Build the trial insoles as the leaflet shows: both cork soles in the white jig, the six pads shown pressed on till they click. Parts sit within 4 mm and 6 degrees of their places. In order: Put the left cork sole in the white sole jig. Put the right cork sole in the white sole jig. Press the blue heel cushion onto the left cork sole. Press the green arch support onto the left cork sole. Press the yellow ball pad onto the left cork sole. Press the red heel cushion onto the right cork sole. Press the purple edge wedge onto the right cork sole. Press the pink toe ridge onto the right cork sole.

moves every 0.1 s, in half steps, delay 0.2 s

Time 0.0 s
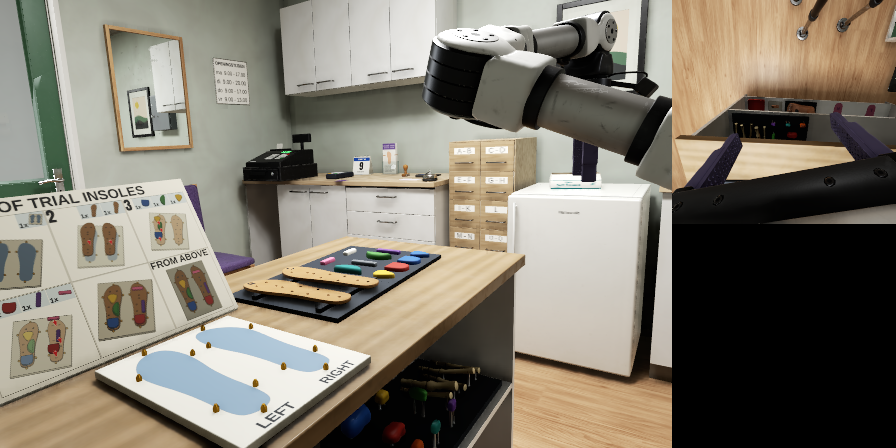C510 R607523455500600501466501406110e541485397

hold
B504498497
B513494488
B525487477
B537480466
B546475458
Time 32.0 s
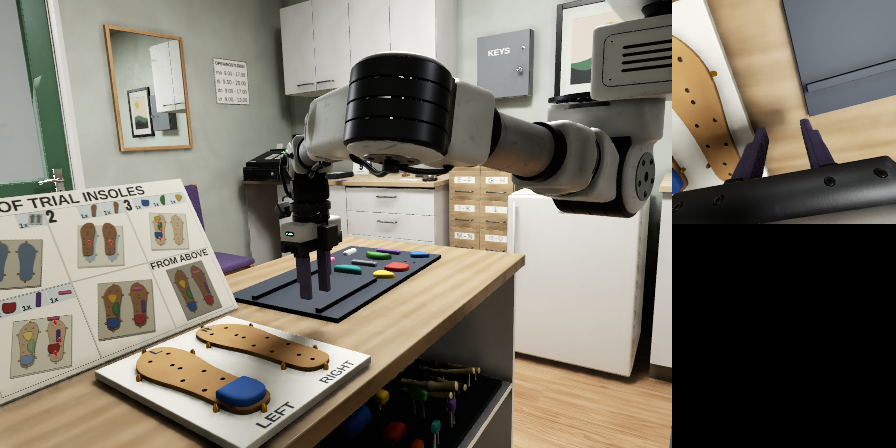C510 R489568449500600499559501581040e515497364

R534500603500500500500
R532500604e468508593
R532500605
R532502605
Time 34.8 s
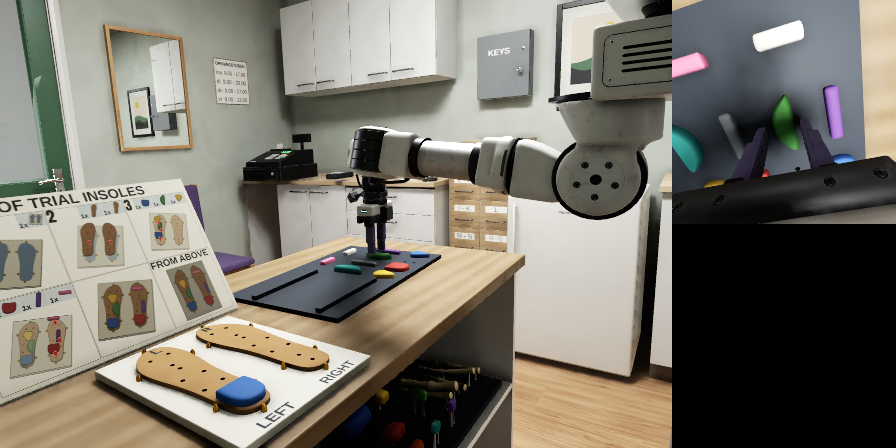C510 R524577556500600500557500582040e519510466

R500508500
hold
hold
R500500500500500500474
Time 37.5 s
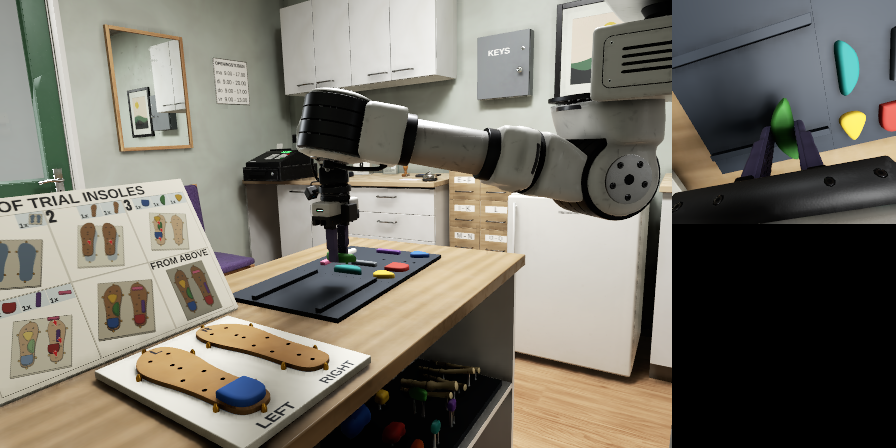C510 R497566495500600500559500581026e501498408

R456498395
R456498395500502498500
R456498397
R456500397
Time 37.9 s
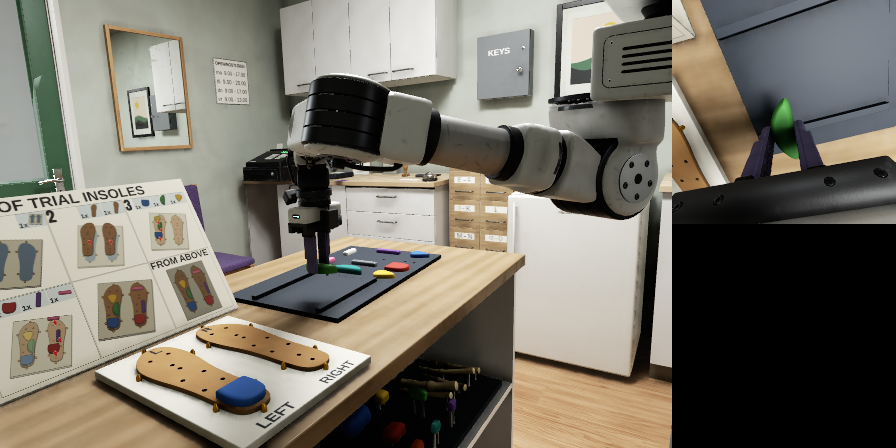C510 R487565473500600500559500581026e504497387

R456502397
R456502397
R456502397500502500500
R456502397
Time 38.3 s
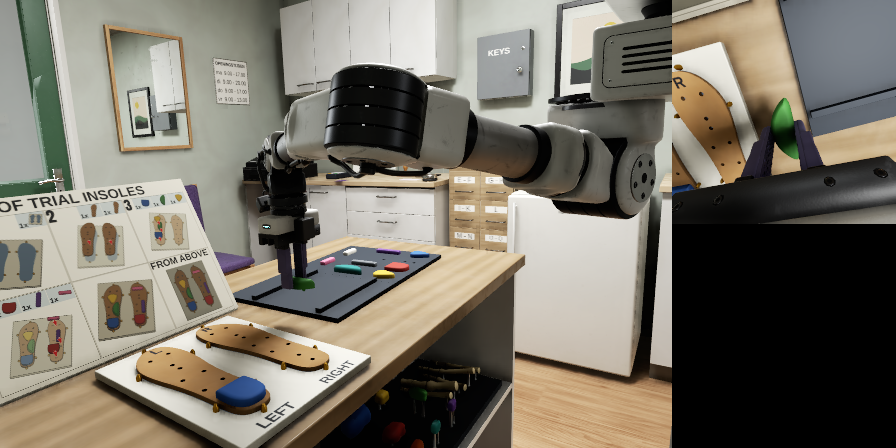C510 R478565450501600500560500580026e511498369

R456504397
R456506397
R456508397
R456510397
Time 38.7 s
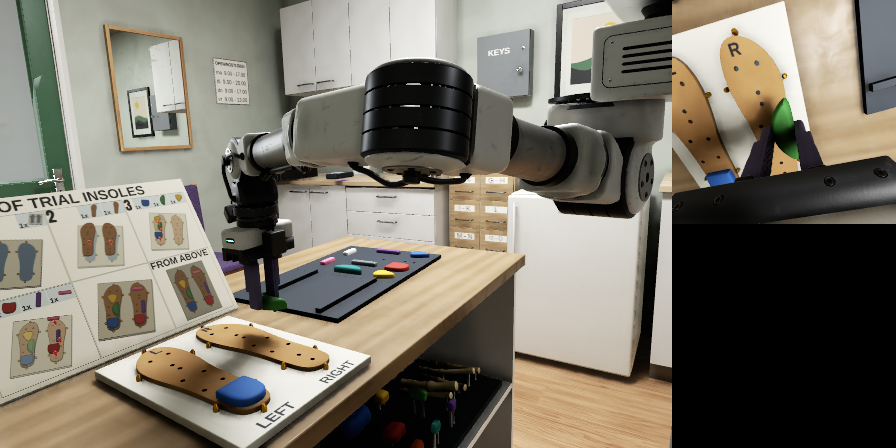C510 R468566427501600500561500580026e519499356

R460512405498502500500
R464514416e519520475
R473516436
R482518459500500502500
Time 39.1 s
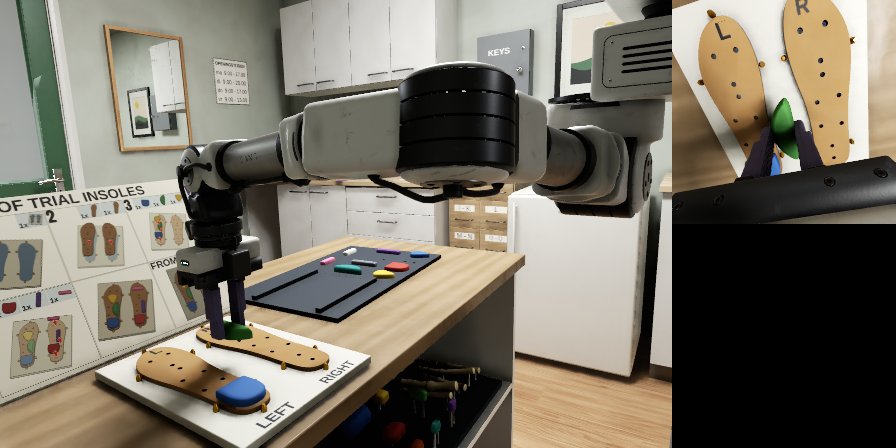C510 R458568406501600500561500579026e525502348

R492512481
R497504495
hold
hold
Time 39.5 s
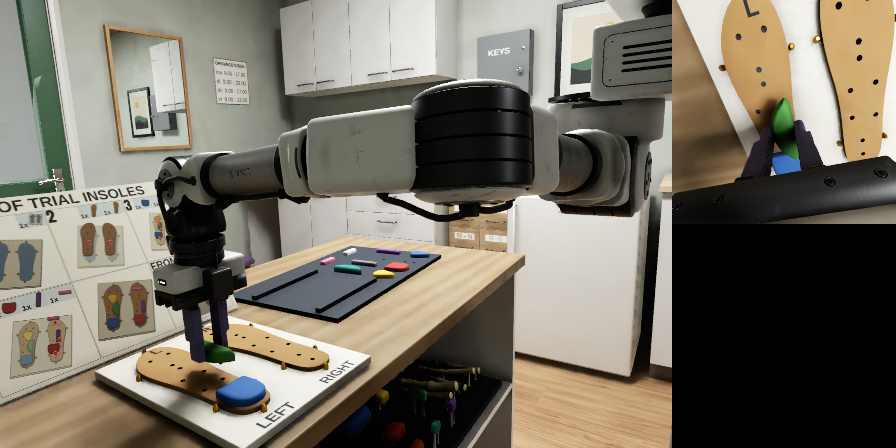C510 R455571398500600500561500579026e527505345

R500512502
R502524502498502502500
R502526502
R500520500
R500514500
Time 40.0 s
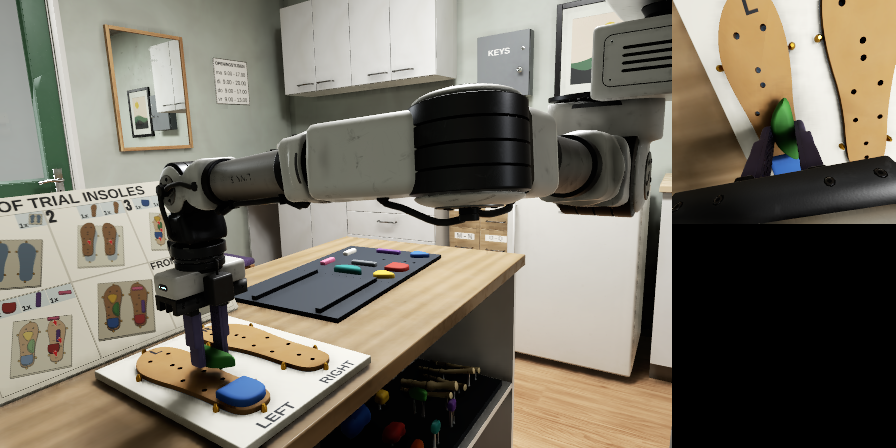C510 R455574398499600499562501579026e527506345

R500512500
R500514500
R500516502
R500522502
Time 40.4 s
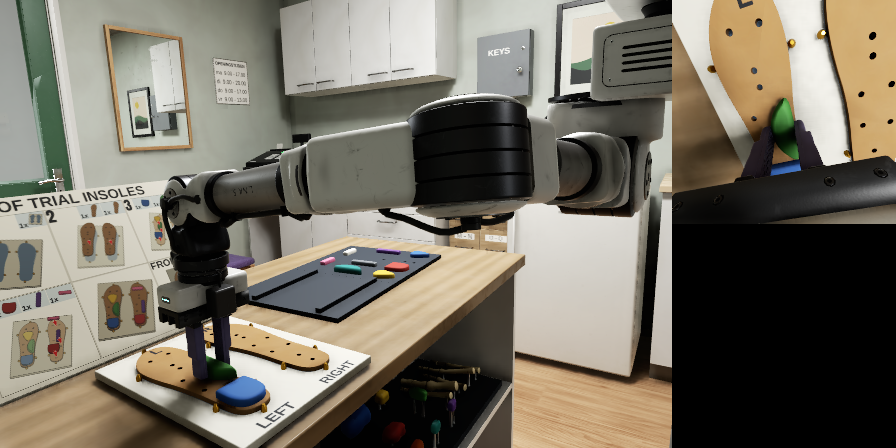C510 R455577398499600499562502578026e527508345

R500526500
R500526500
hold
hold
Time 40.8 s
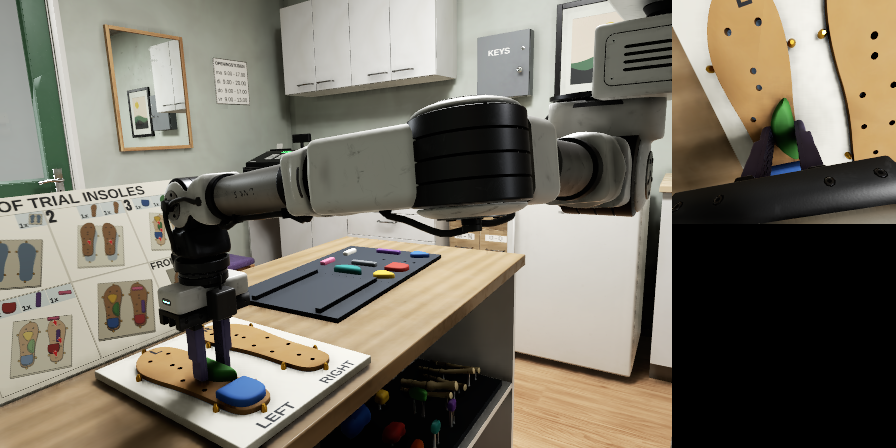C510 R455578398499600499562502578026e527508345

R500510500
R500496500
R500492500
hold
hold
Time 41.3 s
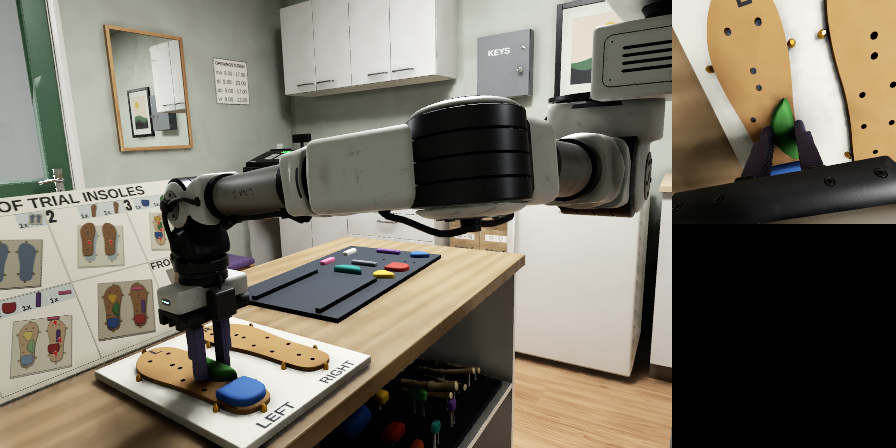C510 R455578398499600499562501578026e527508345

hold
R500504500
R500506500500500500513
hold
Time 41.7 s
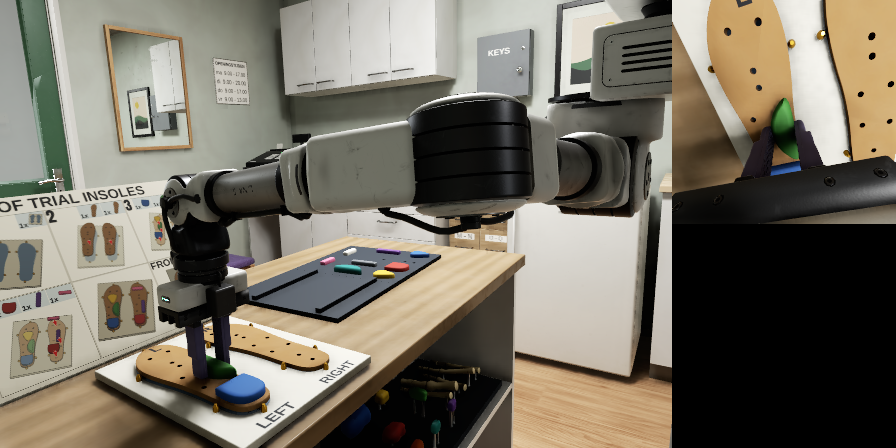C510 R455577398499600499562501578026e527508345

R500502500
hold
R500498500
R500482502
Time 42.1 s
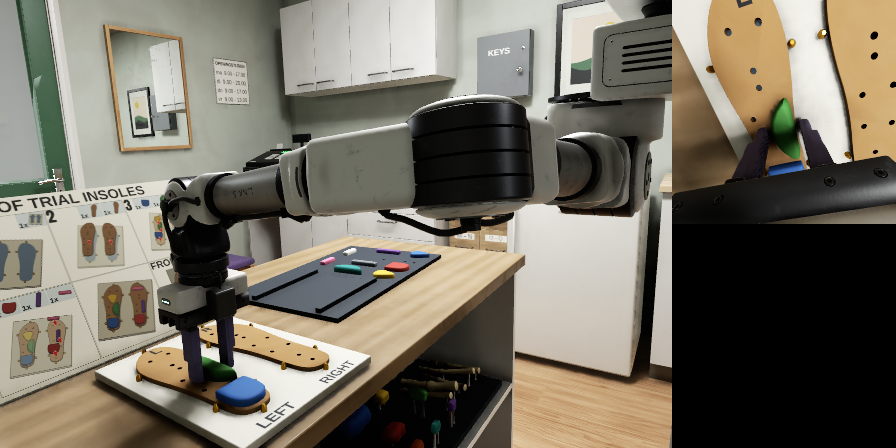C510 R455578398499600499562501578039e527508345

R504466509
R520464534500498500500
R535470562
R546480584
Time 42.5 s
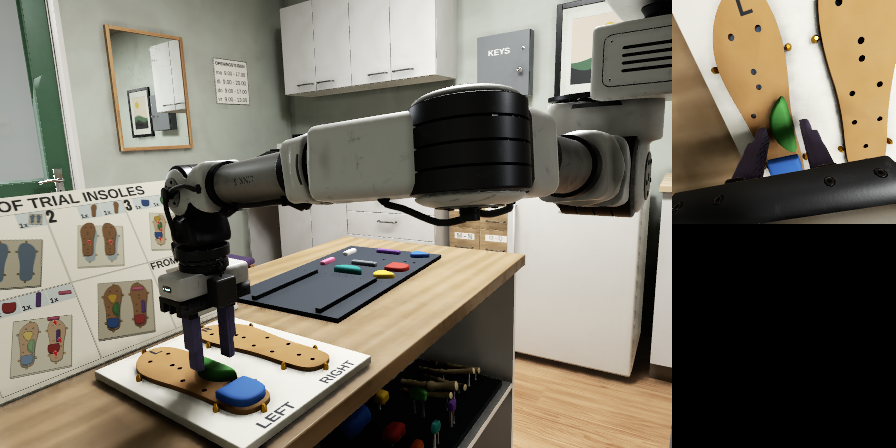C510 R456573400499600499562502579039e527506345

R552486593500498500513
R555490596
R555492596500498498500
R555494596502498498500
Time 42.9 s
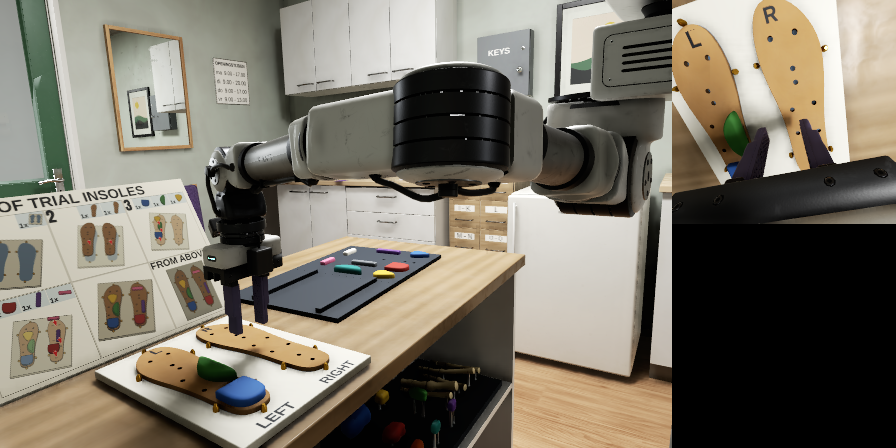C510 R467569418498600499561502580039e525502349

R557496598
R557496598500498500500
R555498596500498500500
R553498597
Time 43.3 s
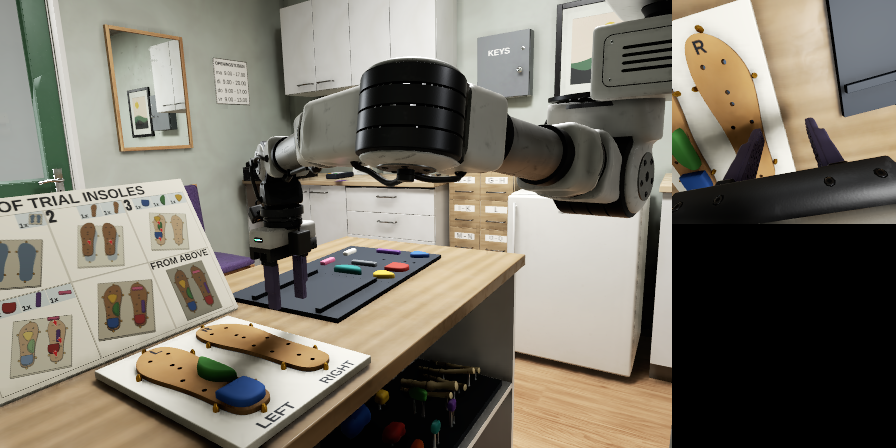C510 R479568440499600499560501580052e518499357

R555500596502498498500e462502568
R555500598e464504574
R555502598500498500500e467498579
R555502596500498500500e471498587
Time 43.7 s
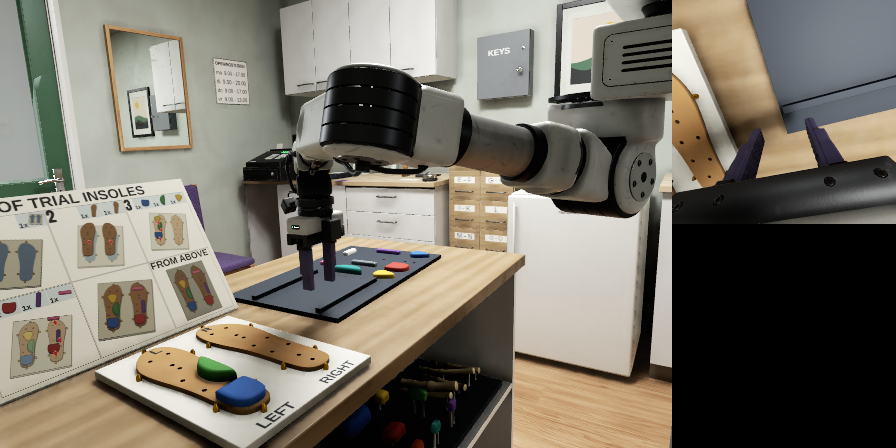C510 R491567461500600499558501581052e510497372

R555504596e473502590
R555506596502498500500
R555506596
R555508596500498500500
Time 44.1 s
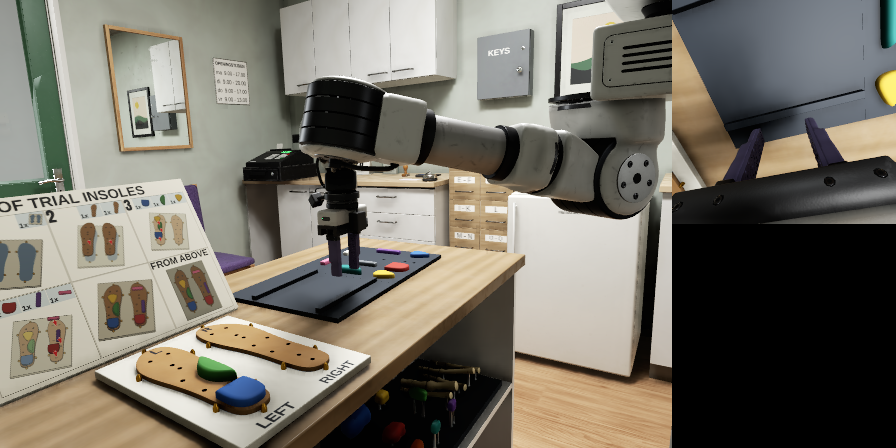C510 R504568482500600499557501582052e504497391

R552510595500498500500
R549512589502498500500
R545516578
R534518558
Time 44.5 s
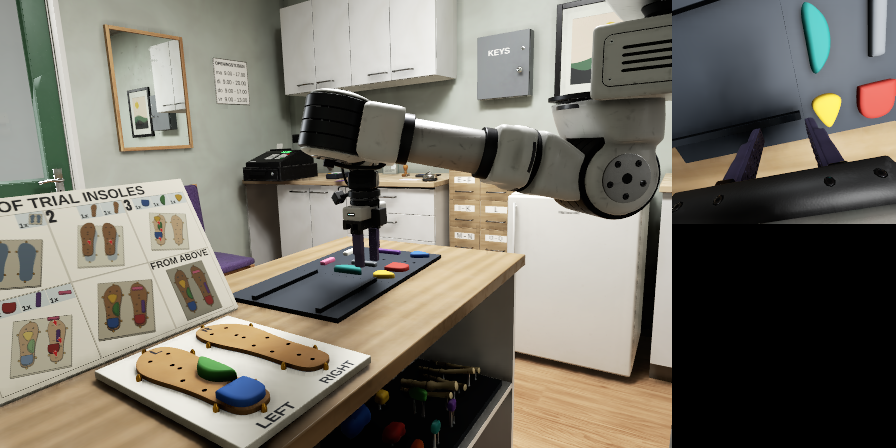C510 R516570503500600499556500583052e501498413

R521518538
R510512518500498500500
hold
hold
